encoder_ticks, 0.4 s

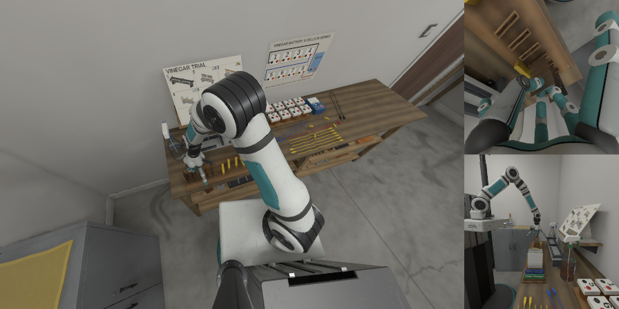R joints -41 36 113 17 28 -78, 416 353 112, -4 15 -99, -23 96 15, 0, tips 0 -6 145, 107 -35 134, 6 6 148, -6 6 148, -106 -35 135. Torso joints 788. Base. Head -5 58. Camera 11 183 891, 52 -5 -85, -9 -100 0
1585,2461,3331,2243,2368,1163,0,0,-6,145,107,-35,134,6,6,148,-6,6,148,-106,-35,135,788,0,0,2048,1991,2710

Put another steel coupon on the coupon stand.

1613,2379,3321,2158,2437,1467,0,0,4,139,97,-31,141,-4,-5,138,4,-5,139,-99,-32,141,788,0,0,2048,1991,2710
